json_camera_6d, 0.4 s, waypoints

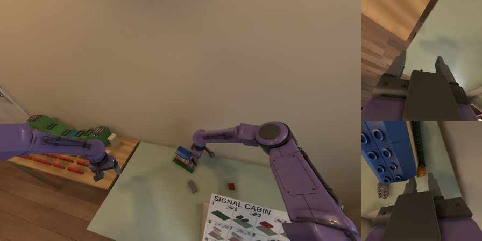R 110 247 793, 0 75 66, 55 -55 63, 31. L -370 279 638, 0 76 65, 98 -13 15, 73. Base. Camera 769, 0 -76 -65
{"right": {"position": [0.110, 0.247, 0.793], "rotation": [-0.836, -0.359, 0.416, 0.549, -0.551, 0.628], "gripper": 0.031}, "left": {"position": [-0.370, 0.279, 0.638], "rotation": [-0.203, -0.639, 0.742, 0.979, -0.132, 0.155], "gripper": 0.073}, "base": [0.000, 0.000, 0.000]}

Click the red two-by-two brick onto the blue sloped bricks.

{"right": {"position": [0.241, 0.310, 0.710], "rotation": [-0.981, -0.123, 0.147, 0.192, -0.642, 0.742], "gripper": 0.031}, "left": {"position": [-0.369, 0.279, 0.637], "rotation": [-0.203, -0.640, 0.741, 0.979, -0.132, 0.155], "gripper": 0.073}, "base": [0.000, 0.000, 0.000]}
